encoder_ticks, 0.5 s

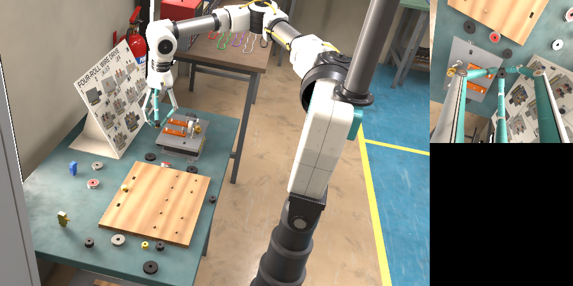R joints 99 54 -107 93 -86 79 -144, 532 -255 134, 0 0 -100, 100 3 0, 19, tips 0 -15 198, 14 9 199, -14 8 199. Torso joints 427. Camera 86 879 918, 17 -80 -57, -95 -29 12
3169,2659,830,3106,1069,2947,415,19,0,-15,198,14,9,199,-14,8,199,427

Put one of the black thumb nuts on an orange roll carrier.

3170,2725,802,3122,1056,2932,191,4,0,-4,195,-2,-1,193,2,2,194,426
